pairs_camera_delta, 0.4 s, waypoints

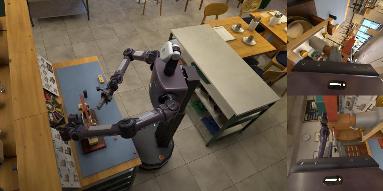R -305 78 1380, -36 71 -60, -13 60 79, 19. L -424 132 1353, 10 -43 90, -9 -90 -42, 0. Base. Camera 1490, 13 -60 -79

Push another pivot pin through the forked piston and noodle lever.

R: position x=-15 y=+3 z=-6 rotation rx=+0.0 ry=+0.2 rz=-0.1 grip=-19 | L: position x=+5 y=-2 z=+3 rotation rx=+0.0 ry=-0.1 rz=+0.0 grip=+1 | base forward=+0 left=+0 turn_left=+0.0
